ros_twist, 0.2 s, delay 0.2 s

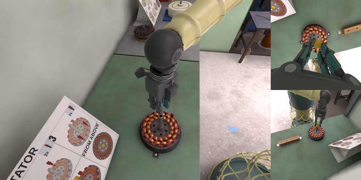R 640 196 206, 0 -1 -100, -20 -98 1, 24. Camera 499 455 640, 45 -47 -76, -79 -61 -9

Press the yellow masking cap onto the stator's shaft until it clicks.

twist: {linear: {x: -0.027, y: 0.015, z: -0.042}, angular: {x: 0.00, y: 0.00, z: 0.00}}
gripper: {position: 0.000}
